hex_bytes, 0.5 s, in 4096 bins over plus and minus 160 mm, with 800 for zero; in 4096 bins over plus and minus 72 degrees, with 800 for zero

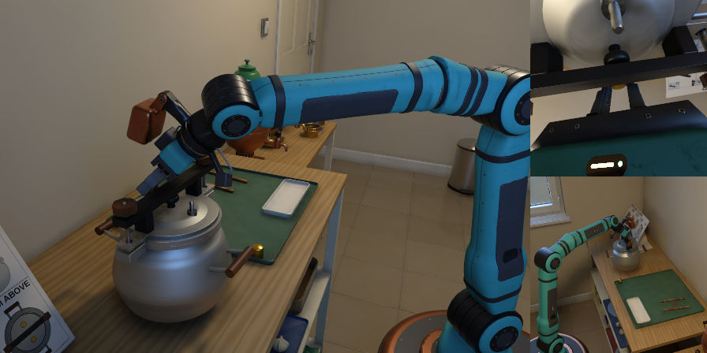R -199 355 723, -68 72 16, -23 0 -97, 27. Camera 601, 2 42 91, 100 -4 0

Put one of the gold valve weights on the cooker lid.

80B7F980F800800800FF7
